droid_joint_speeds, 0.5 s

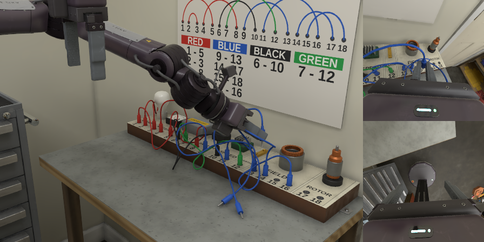R joints 162 25 -113 127 -55 57 -163, 303 -53 379, 0 0 -100, 0 -100 0, 110. L joints 90 15 -109 75 -27 -31 -43, 715 -33 164, 78 -25 -58, -15 -96 22, 11. Torso joints 737. Base. Camera 106 -675 512, 49 80 -34, 85 -52 0

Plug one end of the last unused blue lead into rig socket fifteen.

[0.00, 0.00, 0.00, 0.00, 0.00, 0.00, 0.00, 0.00, -0.27, -0.37, -0.36, -0.60, 0.47, 0.06, -0.42, 0.95, 0.000, 0.000, 0.000, 0.000]
